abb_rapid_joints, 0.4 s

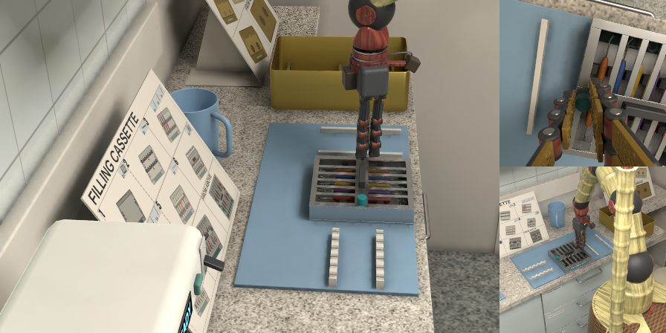R joints 29 30 35 81 0 34 -30, 561 -297 75, 0 0 -100, 0 100 0, 16. Torso joints 387. Camera 934 1060 884, -9 -85 -52, -99 13 -4
MoveAbsJ [29.4,29.9,34.6,80.7,0.4,34.4,-30.0], vmax, fine, tool0;
g_MoveTo 16.5;
Set_torso [387.4];

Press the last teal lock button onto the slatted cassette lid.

MoveAbsJ [29.4,30.8,34.9,80.3,0.4,33.6,-30.0], vmax, fine, tool0;
g_MoveTo 0.0;
